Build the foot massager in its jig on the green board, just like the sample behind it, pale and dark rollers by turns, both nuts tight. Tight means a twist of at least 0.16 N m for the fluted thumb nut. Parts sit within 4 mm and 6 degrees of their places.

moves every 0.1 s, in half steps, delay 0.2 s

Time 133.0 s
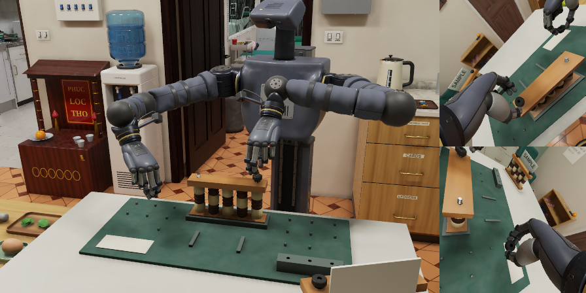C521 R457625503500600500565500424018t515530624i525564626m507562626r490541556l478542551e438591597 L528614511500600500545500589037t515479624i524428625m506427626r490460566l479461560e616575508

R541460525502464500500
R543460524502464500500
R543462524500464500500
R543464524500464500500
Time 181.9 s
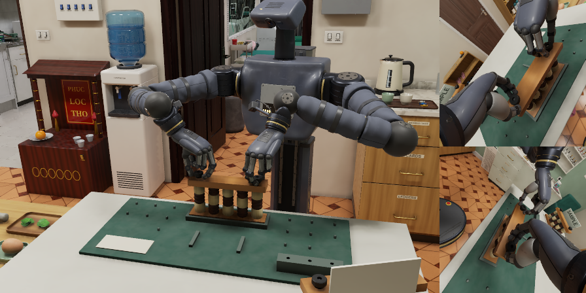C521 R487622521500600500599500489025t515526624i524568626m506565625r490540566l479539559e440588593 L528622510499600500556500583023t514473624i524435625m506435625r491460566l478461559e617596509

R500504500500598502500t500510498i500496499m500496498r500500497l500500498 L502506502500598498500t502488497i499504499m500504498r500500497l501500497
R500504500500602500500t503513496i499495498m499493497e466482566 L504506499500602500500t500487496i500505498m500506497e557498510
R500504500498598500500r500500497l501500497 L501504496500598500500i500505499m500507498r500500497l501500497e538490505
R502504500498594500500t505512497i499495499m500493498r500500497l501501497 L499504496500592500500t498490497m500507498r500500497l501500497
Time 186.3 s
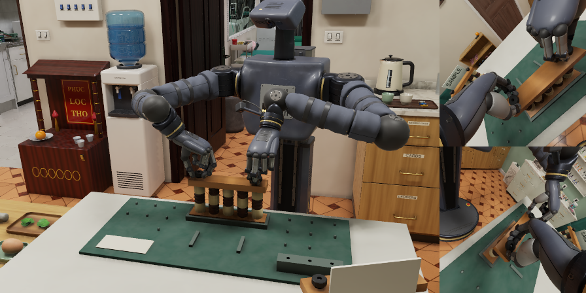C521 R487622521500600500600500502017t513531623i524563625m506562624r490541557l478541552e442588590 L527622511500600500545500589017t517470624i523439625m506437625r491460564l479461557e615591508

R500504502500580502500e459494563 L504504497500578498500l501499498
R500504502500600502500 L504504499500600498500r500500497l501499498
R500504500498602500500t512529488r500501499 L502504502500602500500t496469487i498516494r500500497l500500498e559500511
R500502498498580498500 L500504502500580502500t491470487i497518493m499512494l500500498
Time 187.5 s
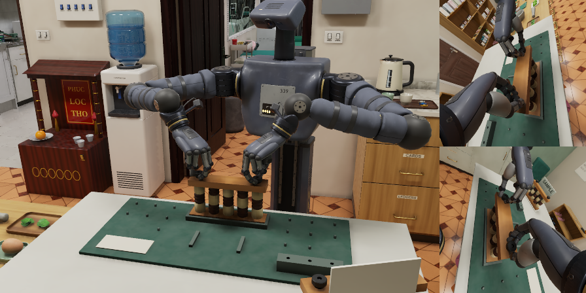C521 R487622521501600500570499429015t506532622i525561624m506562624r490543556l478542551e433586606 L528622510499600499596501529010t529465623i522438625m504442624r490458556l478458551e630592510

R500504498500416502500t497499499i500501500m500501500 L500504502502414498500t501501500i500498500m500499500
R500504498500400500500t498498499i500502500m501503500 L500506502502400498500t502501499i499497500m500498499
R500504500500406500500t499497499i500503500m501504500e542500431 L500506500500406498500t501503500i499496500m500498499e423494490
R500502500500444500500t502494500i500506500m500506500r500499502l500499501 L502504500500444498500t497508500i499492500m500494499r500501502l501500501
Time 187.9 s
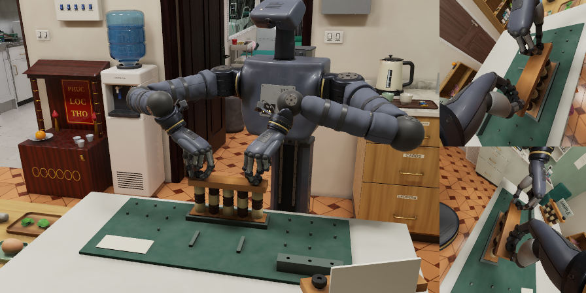C521 R487622521500600500597500477018t504530622i525563624m506564624r490543556l478542551e438588596 L528622511499600500566500575015t529467623i523437625m504438625r490459557l478459551e621592509

R498502502500480502500t506495502i500508501m500504501r500497503l500500503 L504504499500480498500t492508501i500490500m501493500r500501503l501501503
Rt508496502i499509501m500503501r500498506l501498505 Lt489507501i501489500m502493500r500500507
R500502500t509503502i499500501m500497501r500499509l501498507 Lt488498501i502501500m503502501r500500508l500501507
Li501502501m502503501
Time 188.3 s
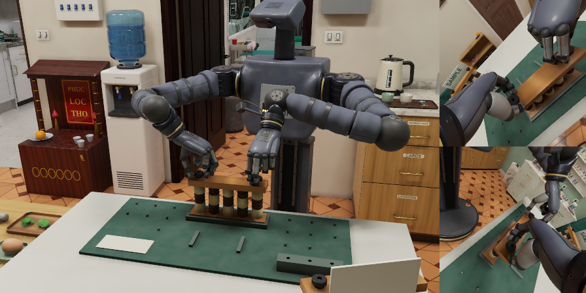C521 R488622521501600500600499502030t508525623i525570625m506569625r490540559l478541554e442587591 L528622511499600499545501589030t523474623i522429625m505431624r490460560l479460554e615592508

Rm500496500
Rt503505500i500496500m500495500 Lt498496500i500504500m500504500
Rt503505500i500496500m500495500 Lt499501500i500505500m500505500
Rt503505500i500496500m500495500 Li500506500m500505500
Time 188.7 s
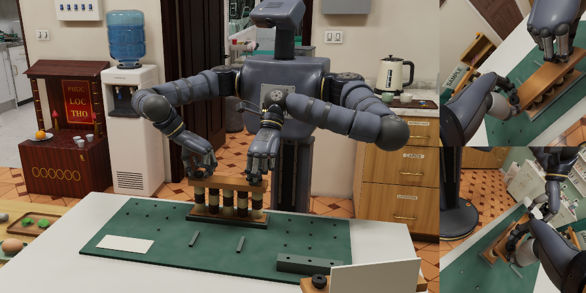C521 R487622521500600500600500502023t512527624i524566625m506564625r490541566l479539559e442587590 L528622511499600499545501589025t516472624i524431626m507435625r490460566l478461559e615591508

Rt503500500i500495500m500501500 Li500505500m500499500
Rt502504499i500499500m500498499 Li500506500m500499500
Rt503517495i499493498m499492497r500500498l500500499 Li500506500
Rt505530489i498488495m499486494r500500497l500500497 Li500507500
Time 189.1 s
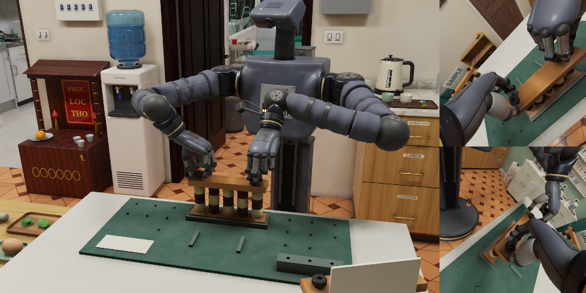C521 R488622521500600500600500502021t513527625i524563626m506563625r490541566l479539559e442587590 L528622510499600499545501589023t516474624i524437626m507436625r490460566l478461559e615591508

Rt505535486i497485494m499485493l501500497 L500506502t499497500i499503499m500501500
Rr500500497 Lt501484496i498508497m499507497r500499498l501500499
Ri497484494m500485493r500500497l501501498 Lt502472490i497514494m499513494r500500497l501500497
Rl500500498 Lt504466486i497518493m499515493
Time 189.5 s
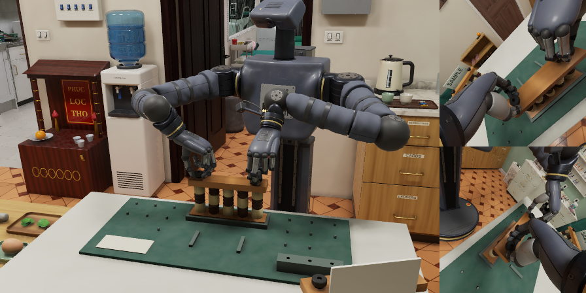C521 R487622521500600500600500502016t513530624i523563625m506560625r490540563l479539556e442587590 L528622510499600499545501590020t515473624i524439626m506437625r490460566l479461559e615591508

R500504500500514500500r500500497l500500498 L502506500502514498500t504468487i497518493r500500497
R500504500500556500500l500500498 L502506500502554498500i497518493m499515494r500500497l500500498
R498504500500592502500m498485493r500500497l500501498 L502506500502590498500r500500497l500500498e573498509
R498504500500602500500 L502506502502602498500t500468486m500513494r500500497l500499498
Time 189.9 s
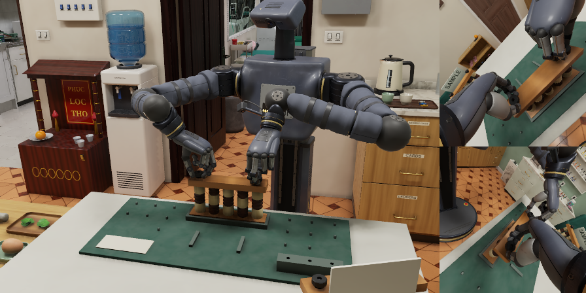C521 R487622521500600500599500485016t510530624i524562625m508561625r491540560l479539554e439588594 L528622510500600499559501581017t518471624i523440626m506439624r490460562l479461556e619592509

R498504498498592498500t510526490i498490496m498486494e469480561 L500506502502594500500t498474490i498516494m500509496e547496509
R495504495498528500500t509510498i500498499m500494498r500500501e491498516 L499506504502530500500t494491498i500508498m500502499r500500501l501500500e515516505
R493502497500454500500t508498501i500504501m501500500l500499501 L499506506502454500500t493503501i501501500m500497501l500501501
R493502497500414500500t507497501i500505501m501502500 L499506504502412498500t493505501i501500500m500495501
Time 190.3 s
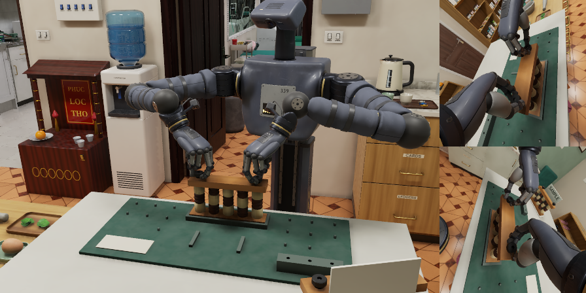C521 R488622521500600500579500438013t501532622i524558624m507562625r491540558l479540553e434586604 L528622510499600499591501541014t529468623i522437626m505443624r490460560l479460554e628592510

R496504499500398500500t504497501i500505501m500503501 L498506502502398498500t494505500i500498499m500495500e422490488
R498504500500420500500t502496500i500504500m500504500 L500506502500420498500t497504500i499496500m500495500e437484490
R500504500500462502500t503493500i500507500m499507500r500500502l500500502 L502504500500462498500t496504500i500490500m501493500r500500502l500500502
R500504498500490502500t505493501i500507500m499507500r500499503l500500503 L502504500500490498500t495504500m501494500r500499503l500500503
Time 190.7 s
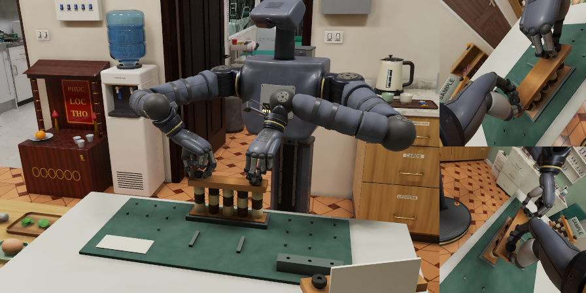C521 R487622521501600500600499497022t509528623i524565625m508565625r491540559l479539553e441589592 L528622511499600500549501587023t521474624i523437625m505436625r491460561l478461555e616591508

Rt506494502i500505501m499507501r500500502l500500503 Lt494504500i501491499r500499504
Rt506495502i500504501m498505501r500500502l501500504 Lt494503500i501494499r500500502
R498496500t506491501i500504500m499505500r500500502l501499502 L500496498t496506500i501490499m500494500r499500502l501500502
R498484500t505490500m500503500l500500502 L500482500t500504500i501491500m500494501
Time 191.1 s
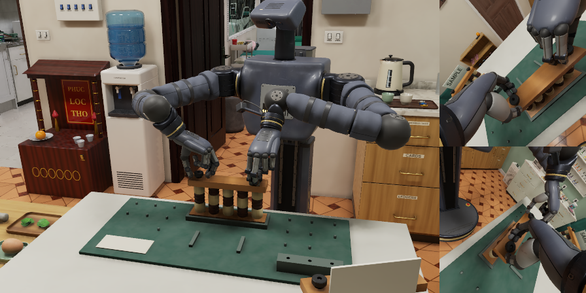C521 R488622521501600500600499502034t513523624i524572625m507573625r491540562l479539557e442589590 L528622511499600499545501589034t515478624i523428625m506430624r491460565l478461558e615590508

R496468501500506502500t501496500r499500502l500500501 L504464501i500497501
R496458503500512502500t498501500 L517448503i500503501
R490460510500520500500t497504500m500499500r500500502 L541444502i500505501
R481470516500530500500 L566444504
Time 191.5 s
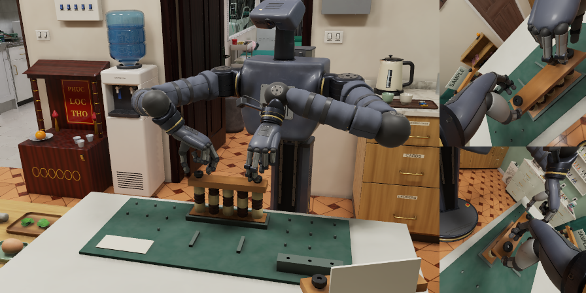C521 R487616521500600500600500498045t517515625i524575625m506576625r490540565l479539559e442586591 L529616511500600500545501589044t515482624i524421625m506425625r490460566l479461560e615587508

R475474519500534500500 L581446507
R473476519498536500500 L587448506
R471478520498536500500 L582460505
R471480520500536500500 L574474506e574486523
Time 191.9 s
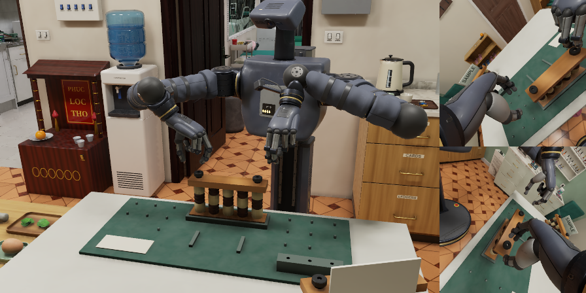C521 R482610525500600500597500474042t515518625i524575625m506575625r490540566l479539559e436584599 L545604512499600499545501589043t515482624i524425626m506424625r490460566l479461560e630582510

R471480520500536500500 L556492504e559490521
R471480520500536500500 L533508502
R471480520500536498500 L515512501
R471480518500536498500 L504506501
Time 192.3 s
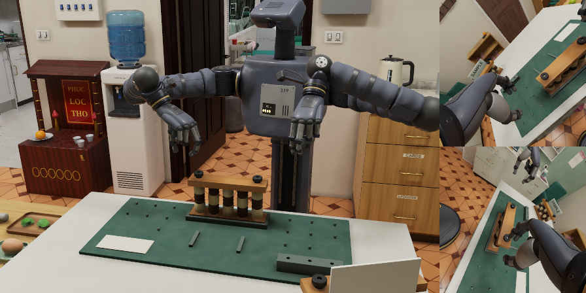C521 R476606529499600500586500449041t515518625i524575625m506575625r490540566l479539559e431582610 L558602513500600499545501589043t515482624i524425626m506424625r490460566l479461560e642581514

R469480520500534500500
R470482522500534500500
R470486522500536500500
R470488522500536500500
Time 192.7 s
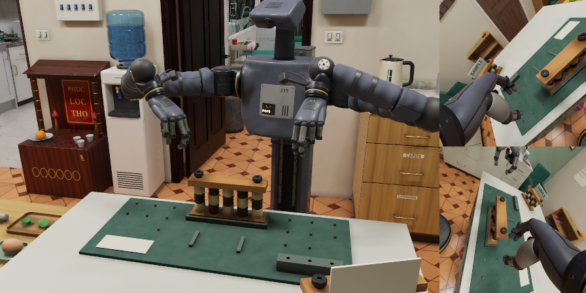C521 R469602533500600500569500428041t515518625i524575625m506575625r490540566l479539559e428580620 L558602513500600499545501589043t515482624i524425626m506424625r490460566l479461560e643581514

R471496520502532500500
R475504517502528500500e495490538
R482510512500522500500e497494527
R491510506500516502500
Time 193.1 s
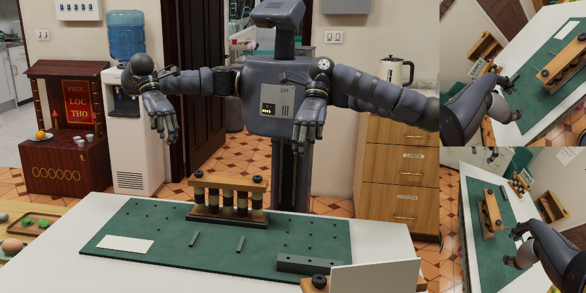C521 R463601537500600500550500413041t515518625i524575625m506575625r490540566l479539559e427578628 L558602513500600499545500589043t515482624i524425626m506424625r490460566l479461560e643581514

R498508502500508500500
R500504500500502500500
hold
hold
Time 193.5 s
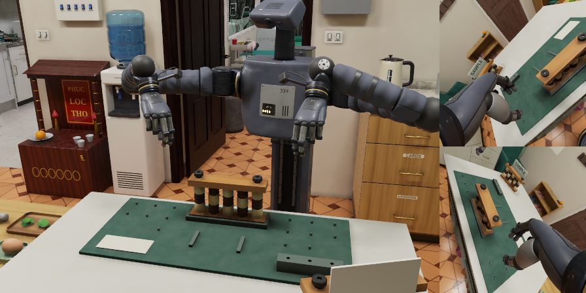C521 R462602538500600500543500410041t515518625i524575625m506575625r490540566l479539559e426579631 L558602513500600499545501589043t515482624i524425626m506424625r490460566l479461560e643581514

hold
hold
hold
hold
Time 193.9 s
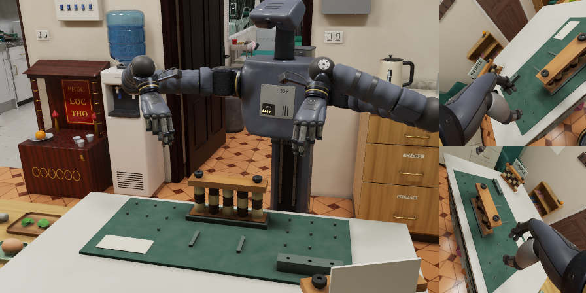C521 R462602538500600500543500410041t515518625i524575625m506575625r490540566l479539559e426579631 L558602513500600499545501589043t515482624i524425626m506424625r490460566l479461560e643581514

hold
hold
hold
hold
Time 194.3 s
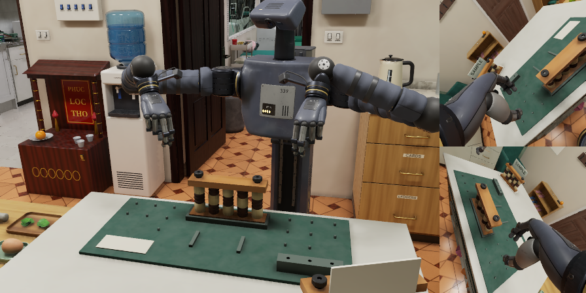C521 R462602538500600500543500410041t515518625i524575625m506575625r490540566l479539559e426579631 L558602513500600499545501589043t515482624i524425626m506424625r490460566l479461560e643581514

done
